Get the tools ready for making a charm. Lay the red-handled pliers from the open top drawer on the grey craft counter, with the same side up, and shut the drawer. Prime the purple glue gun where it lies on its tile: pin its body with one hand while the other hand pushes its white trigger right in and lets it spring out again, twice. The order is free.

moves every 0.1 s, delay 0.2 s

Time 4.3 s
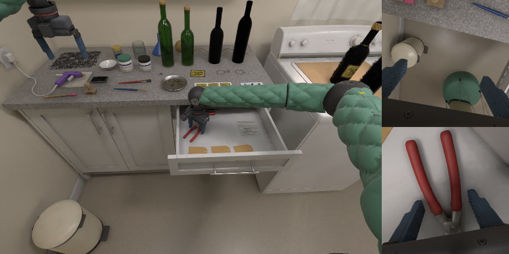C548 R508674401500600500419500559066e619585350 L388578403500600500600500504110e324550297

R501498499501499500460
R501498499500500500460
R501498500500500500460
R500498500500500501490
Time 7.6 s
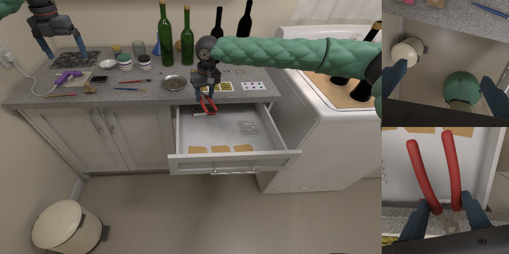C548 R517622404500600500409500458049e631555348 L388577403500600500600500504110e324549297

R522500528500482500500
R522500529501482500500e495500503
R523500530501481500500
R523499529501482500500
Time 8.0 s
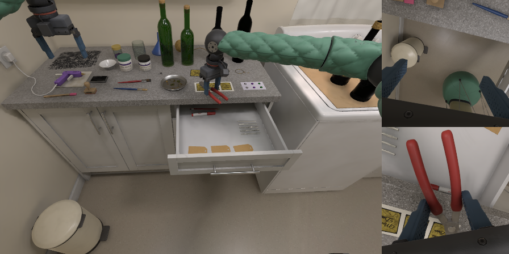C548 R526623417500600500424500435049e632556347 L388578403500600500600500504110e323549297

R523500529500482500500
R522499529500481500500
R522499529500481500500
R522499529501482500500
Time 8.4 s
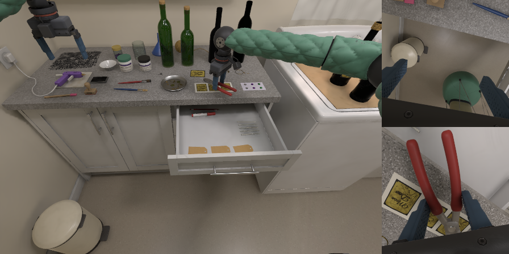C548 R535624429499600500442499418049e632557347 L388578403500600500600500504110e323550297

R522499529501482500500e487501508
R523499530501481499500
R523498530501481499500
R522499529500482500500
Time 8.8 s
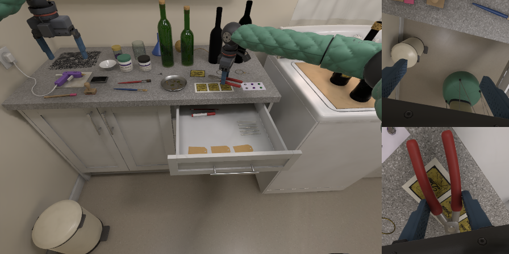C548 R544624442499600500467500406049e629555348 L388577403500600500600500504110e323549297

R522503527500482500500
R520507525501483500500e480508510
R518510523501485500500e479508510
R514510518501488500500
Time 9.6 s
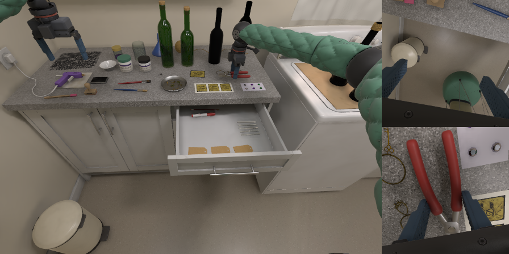C548 R558632462500600500510500401049e622561352 L388579403500600500600500504110e323550296

hold
R501498499
R501502500
R500509500
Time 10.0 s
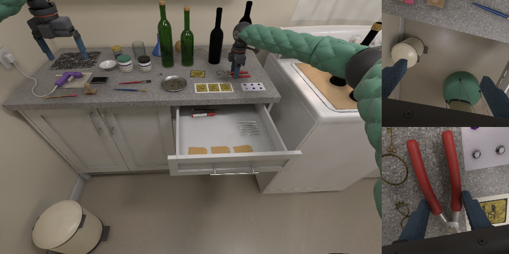C548 R558632462500600500510500401049e622561352 L388579403500600500600500504110e323550297

R500513499
R501511499
R502505499
hold
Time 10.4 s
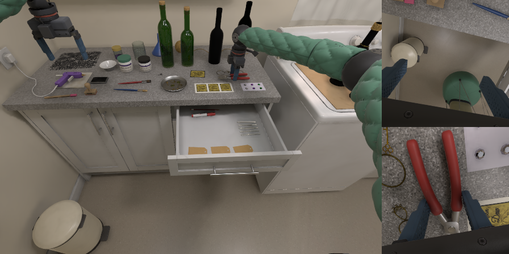C548 R558636462500600500510500401049e621563352 L388579403500600500600500504110e323550297

R501499498501500500510
R501499499500500500509
hold
R500499499500500500500
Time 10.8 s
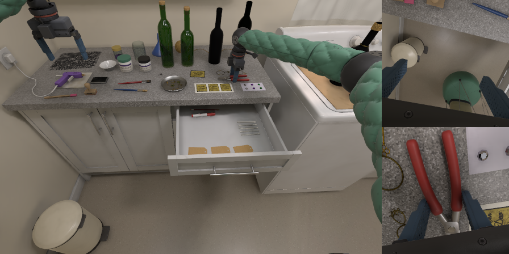C548 R558638463500600500510500401059e621564352 L388579403500600500600500504110e323550297

hold
hold
hold
hold
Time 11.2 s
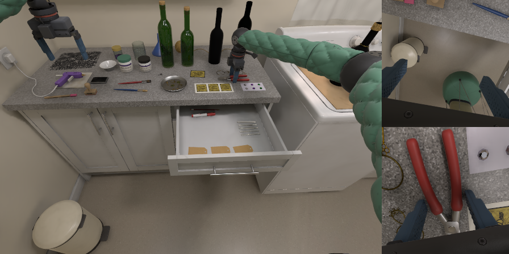C548 R558638463500600500510500401058e621564352 L388579403500600500600500504110e323550297

hold
R501488497
R501476495e495491503
R502465486502498501500
R502463474503496502460
R504476460505493504460
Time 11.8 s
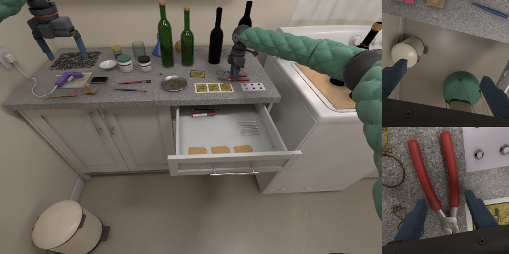C548 R558628460499600501512501401058e625558350 L388578403500600500600500504110e323549296

R505491450506491506460e542503472
R508502447506490506461e543507468
R510505446507489506500e542509466
R511508448507489506500e539511465
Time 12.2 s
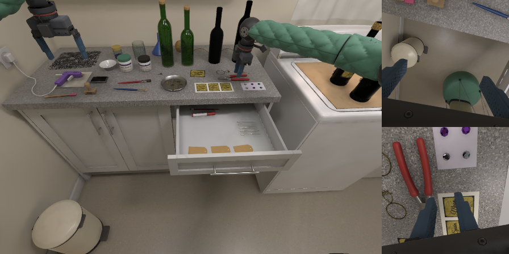C548 R560624441492599510523511403018e645558337 L388579403500600500600500504110e323550297

R511507447507489506500e538510462
R511507446507490507500e536510460
R511507446507490507500e534510458
R512507447507489506500e531508458
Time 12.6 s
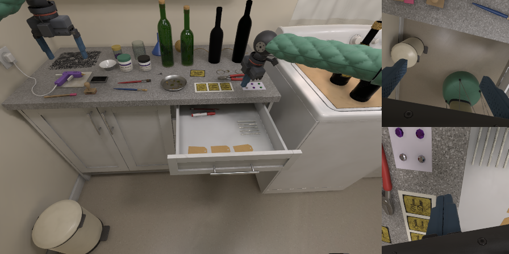C548 R564626422483597518535523409000e664560318 L388578403500600500600500504110e323550297

R512507446507489506500e529507456
R511507446506490506500e528504455
R511506446507490506500
R511506447507489506500
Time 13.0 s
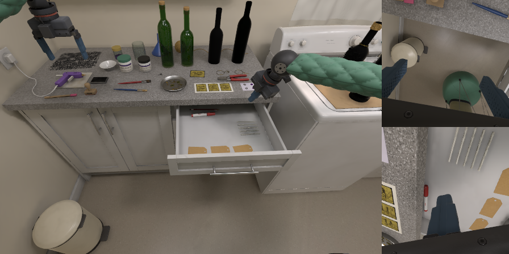C548 R568629399471593524545536418000e678562297 L388578404500600500600500504110e323550298

R511505446507489507500
R510506446507490506500
R511506446507490506500
R511505447507489506500
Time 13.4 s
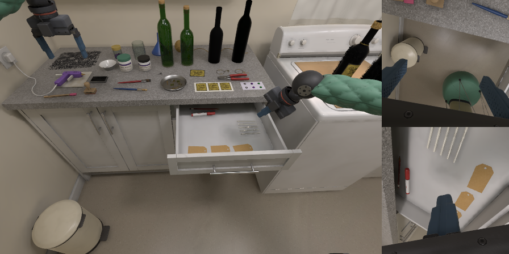C548 R573631377459586529553549431000e688561273 L388577404500600500600500504110e323550298

R511506446507489506500
R510506446507490506500
R509506446507490506500
R506510447507488507500
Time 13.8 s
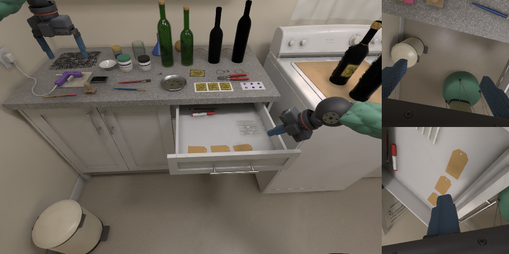C548 R577634354447579531558560445000e694556248 L388577404500600500600500504110e323550299

R501516452507488506500
R491527463505492504500
R480537476
R472544488 L499500500
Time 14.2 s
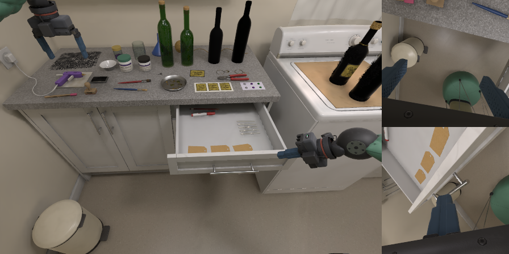C548 R579640333436571530560570462000e695551234 L388577405500600500600500504110e323550300

R470544497500499500500
R473538501e495525548
R477530501e492522543
R481522501 L499497497
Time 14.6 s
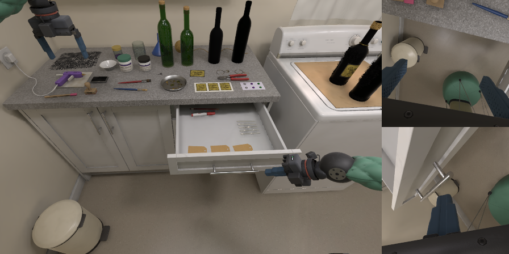C548 R567661329434570529560571464000e693561250 L388578405500600499600500504110e323550299

R486517501
R493508501 L500498499
R497503500
hold
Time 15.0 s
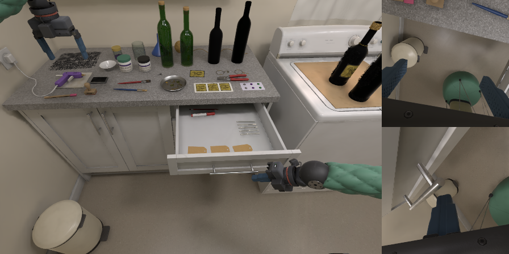C548 R561669330434570529560571464000e692567259 L388578404500600500600500505110e323550299

hold
hold
L500499498
R499499499
hold
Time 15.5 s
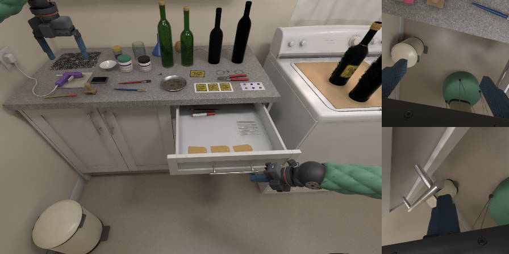C548 R561669330435570529560571464000e691567260 L388578404500600500600500504110e323550299

hold
hold
R499498506500502500500
R498498515500503500500
R498498523501504500500
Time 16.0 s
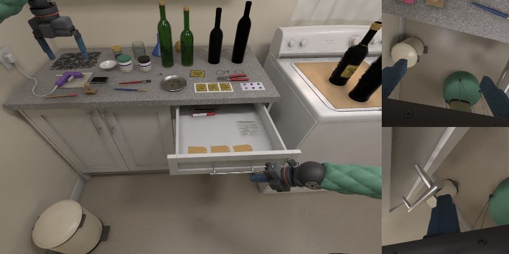C548 R561669331435570530560571463000e691568260 L388578404500600500600500504110e323550299

R498498529501505500500 L499499500
R498498530500505500500
R498497529500504500500
R499497529501504500500
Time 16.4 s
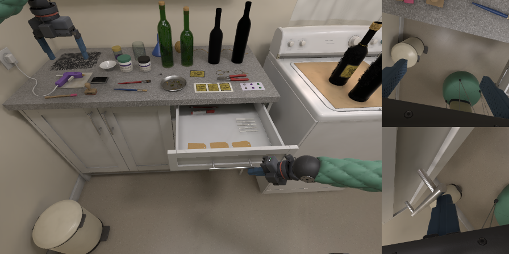C548 R560669341437570533558571460000e690571266 L388578405500600500600500505110e323550299

R499496529501505500500
R499496528501505500500 L500498498
R499496529501505501500
R499495529501505501500
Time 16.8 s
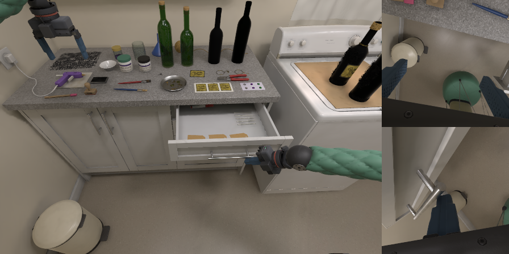C548 R559669355439570537555571456000e687574272 L388578404500600500600500504110e323550299

R499495529501505500500
R499495530501505500500
R499496528501505501500
R499496528501505500500
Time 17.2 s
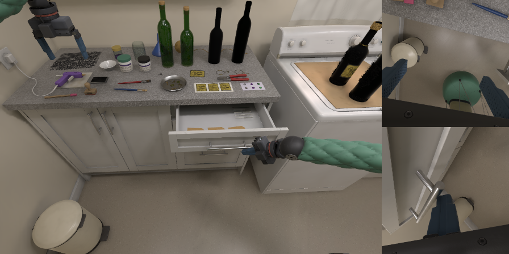C548 R558669367442570541552571452000e685577279 L388578404500600500600500504110e323550299

R500496528501505500500e491506519
R500496529501505500500e491504520
R500496530502505501500
R500496529501505501500
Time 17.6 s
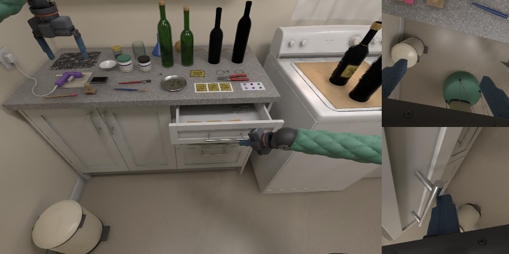C548 R558669378445570545549571449000e681579286 L388578404500600500600500504110e323550298

R500496529501505500500
R500496529501505500500
R500496529501505500500
R500496529501505500500
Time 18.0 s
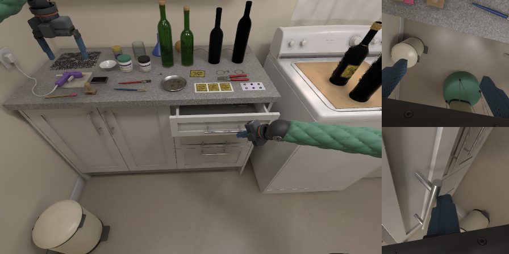C548 R557669392448570549544571445000e678582292 L388578404500600500600500504110e323550298

R500496529502505500500
R500496529502505500500
R500496529501505500500
R501496529501505500500
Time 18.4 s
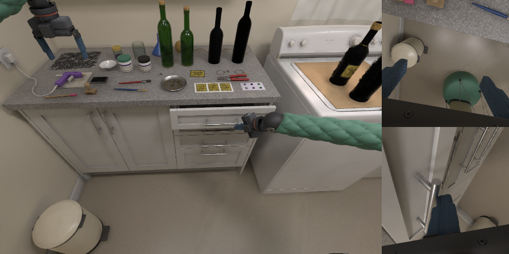C548 R557669403451570552541571443000e673585299 L388578404500600500600500504110e323550298

R501496529501505500500
R501496525501504500500
R501496519501503500500
R500499509501502500500
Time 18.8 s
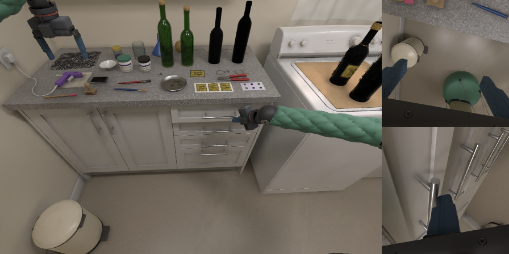C548 R556668416455570555537571440000e669587305 L388578404500600500600500504110e323550298

hold
R501500505
R501500505501501500500
L501499500
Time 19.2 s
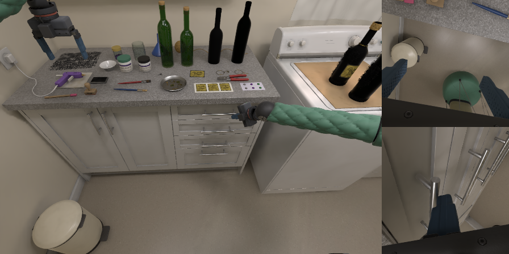C548 R556668419456570556536571440000e668587307 L388578404500600500600500504110e323550299

R500500505
hold
hold
L500499499
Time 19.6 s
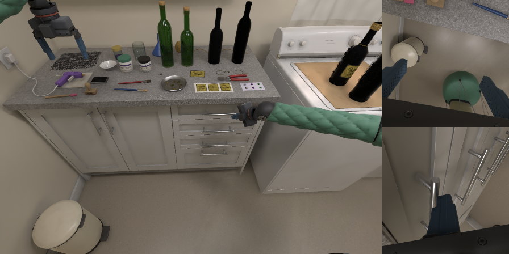C548 R557668419456570556536571439000e668587307 L388578404500600500600500504110e323550299

hold
hold
hold
hold
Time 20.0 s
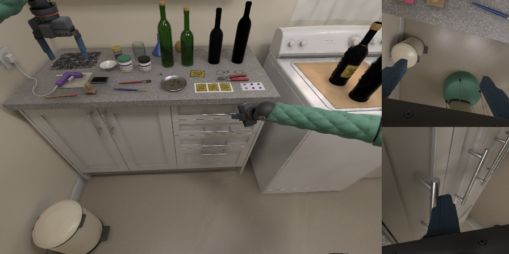C548 R556668419456570556536571439000e668587307 L388578404500600500600500504110e323550299

hold
hold
R496493497504499498500 L498498502500500500460
R492486488507497496500 L495498504500501500460
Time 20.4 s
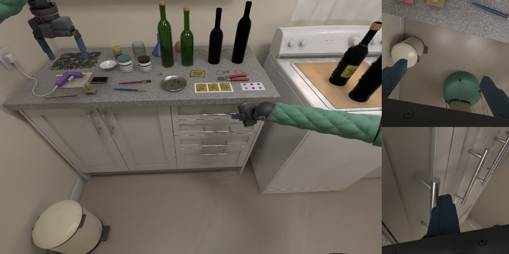C548 R556668419456570556536571439000e668587307 L388578404500600500600500504110e323550299

R483477477509494494500 L492497505500501500460
R477468472511492492500 L489496506500501500500
R471462477512491491500e497495507 L486496509500501500500
R465461484512490491500 L484498512500502500500
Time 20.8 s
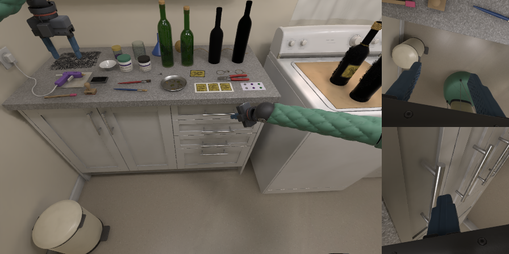C548 R550659411457567561547574452000e670587302 L384578406500600499600500503062e323550298

R462460491512490491500 L482499515499502501500
R461460493512491491500 L480499516499502501500
R461459494513491491500 L480497516500502500500
R462460493512491491500 L481496515500502500500
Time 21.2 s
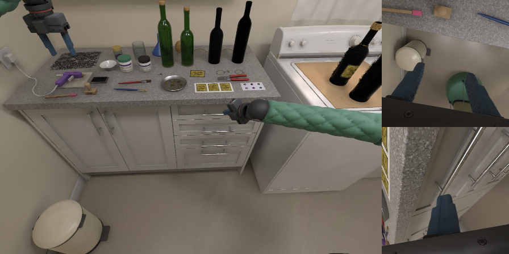C548 R534642407457561566562573473000e667585309 L377578413500600498600500500062e325550301

R462459492512491491500 L482496514500502500500e509496513
R461460492512491491500 L482497515500503501500
R459462494512491491500 L481497515
R459465496512491491500 L481498515500502500500
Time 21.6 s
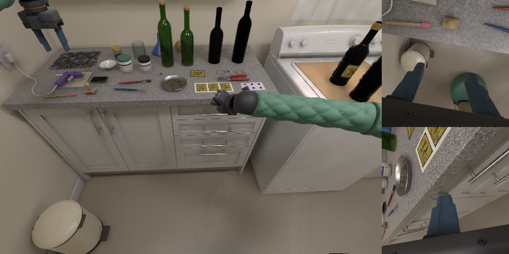C548 R518626404456555571574567495000e659582319 L368578420500600497600500497062e327549304

R456464498513490490500 L481496516500502500500
R456467500513491490500e467487535 L482496516499502501500
R455469501512491491500e464485535 L482496515499502501500
R454471501512491491500e462486533 L482497514500502500500
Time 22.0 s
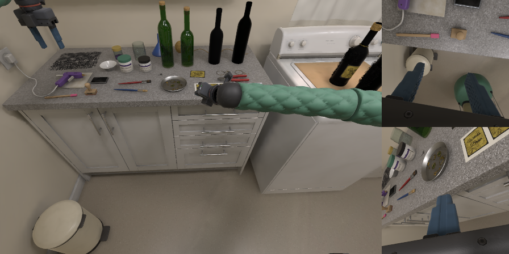C548 R501613403454549574582555515000e647577333 L361577427500600497600500494062e331548308

R453472503512491491500e459486532 L482496514500502500500
R451475504512491491500e457485531 L482496514500502501500
R449477505512490491500e454483530 L482497516500503501500
R449477506512490491500 L482496516
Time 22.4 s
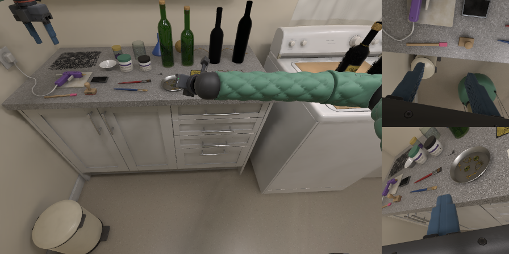C548 R478600405450542576585537537000e631569346 L352576434500600495600500491062e335546313

R451479507512491491500 L482497515500502501500
R450478506512491492500 L482496515499502501500
R451479506512491492500 L482497514499502500500
R451479506512491491500 L484497514500502500500
